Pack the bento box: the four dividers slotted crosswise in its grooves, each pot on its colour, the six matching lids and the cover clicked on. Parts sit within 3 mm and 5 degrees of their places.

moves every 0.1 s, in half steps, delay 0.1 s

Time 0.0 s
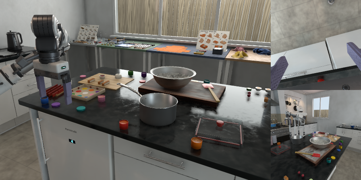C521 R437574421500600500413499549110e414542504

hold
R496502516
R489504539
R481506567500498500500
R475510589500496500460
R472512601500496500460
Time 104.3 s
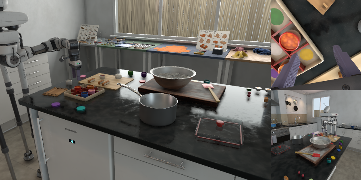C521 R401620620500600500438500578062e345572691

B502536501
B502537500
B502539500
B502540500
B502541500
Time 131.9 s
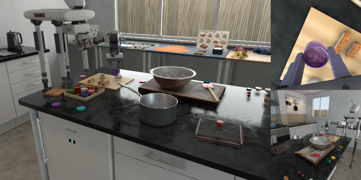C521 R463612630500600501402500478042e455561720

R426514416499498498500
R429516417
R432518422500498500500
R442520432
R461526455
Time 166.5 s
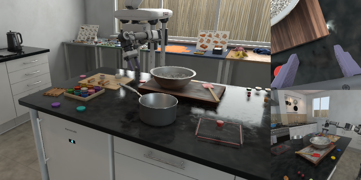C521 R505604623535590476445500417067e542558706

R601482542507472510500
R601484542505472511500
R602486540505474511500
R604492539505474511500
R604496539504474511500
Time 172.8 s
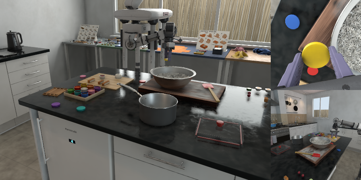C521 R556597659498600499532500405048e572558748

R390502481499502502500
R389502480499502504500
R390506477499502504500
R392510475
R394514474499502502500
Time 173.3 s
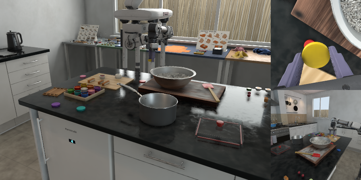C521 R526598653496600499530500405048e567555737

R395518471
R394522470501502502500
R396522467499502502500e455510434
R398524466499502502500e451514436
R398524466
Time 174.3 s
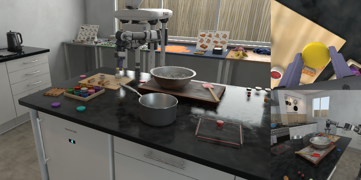C521 R470609636493600498527500404048e539558704

R397522465
R399524464
R398524462
R397524465499502502500
R397522465
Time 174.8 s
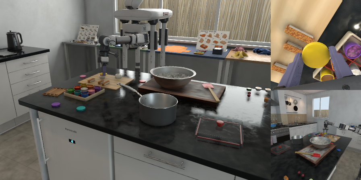C521 R442616626492600498526500403048e515563691

R400524466
R402522467
R410524471
R433526479498502501500
R460528485
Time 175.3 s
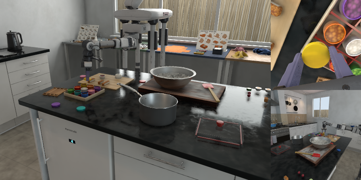C521 R416622618491600498525500403048e484569687

R485518492
hold
R502500499501500502500
hold
R500502500
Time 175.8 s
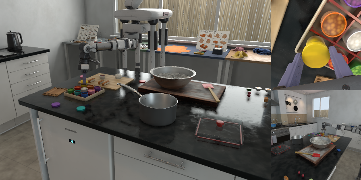C521 R413625616490599497524500403048e477572687

R500510500
R502520501
R502520501
R500512500
R496504499
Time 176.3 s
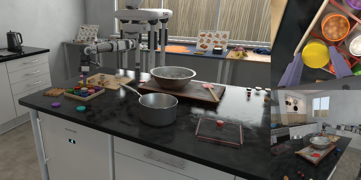C521 R413628617490599497524500403048e478574687

R493502498
hold
R498504499
R498504499
R498504499499500498500
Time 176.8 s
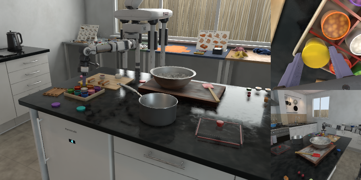C521 R412629616490599497524500403048e477574687

R498508499501500491500
R498512499503500482500
R498518499504500484500
R498526499501500491500
R499532496
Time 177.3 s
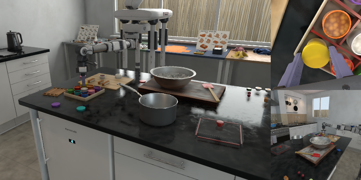C521 R412629617499600501524501403048e466575689

R500540494
hold
R500530494499500498500
hold
hold
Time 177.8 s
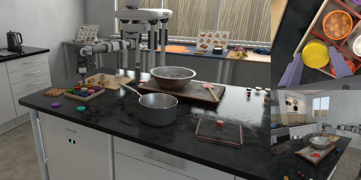C521 R412630617500600500524500403048e465576689

R499520496
R499510496
R501502496
R501494496
R501492496
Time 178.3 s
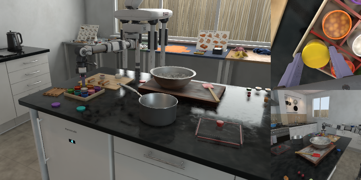C521 R412630616500600500524500403048e465576689

hold
hold
hold
R501500502
R501502504
hold
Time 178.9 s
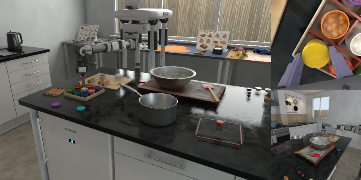C521 R412629616500600500524499403048e465575689

R501504502500498500519
hold
hold
hold
hold
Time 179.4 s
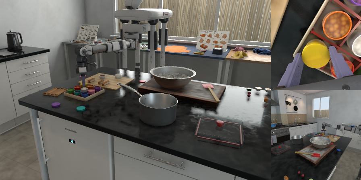C521 R412630617500600499525499403048e466575689

hold
hold
hold
R500478500500504500500
R502456501500506500500
R517452514500508500500
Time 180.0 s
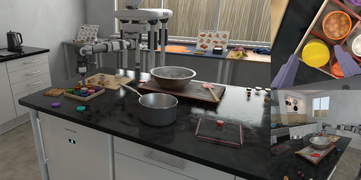C521 R412628617500600500524499403067e466574689

R535460527500510500500
R557468543500516500500
R570474558500520500500
R579478568501524502500
R582482571501526502500e629482513
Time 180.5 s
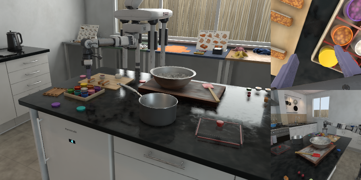C521 R423619625501600499512499401067e489565687

R584488570502526499500
R584492570502528499500
R584496570502528499500
R584498570500526500500
R584504569500524500500
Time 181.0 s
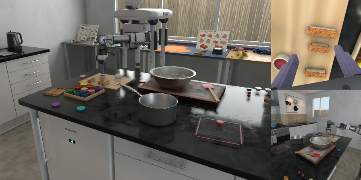C521 R448616646500600499485499401067e527560696

R581508567502522499500
R568510557502518499500
R551510543502512499500
R528506523502506499500
R509502508
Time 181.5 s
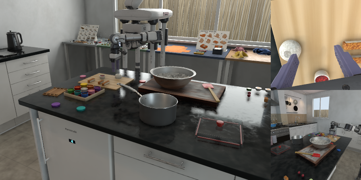C521 R464617660500600499470499405067e543560706

hold
hold
hold
B498500506
B493499518
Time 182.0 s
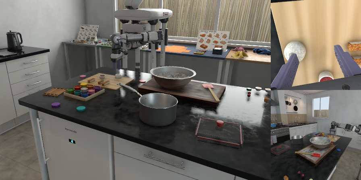C521 R466618661500600499469500405067e544560707

B488499533
B483499546
B479498556
B476497564
B474497569
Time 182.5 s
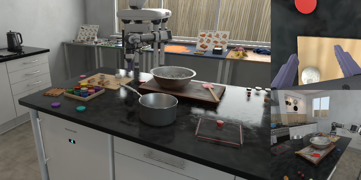C521 R496618663501600500484500401067e563560718

B474497571
B474497570
B475497567
B478498560
B482498550
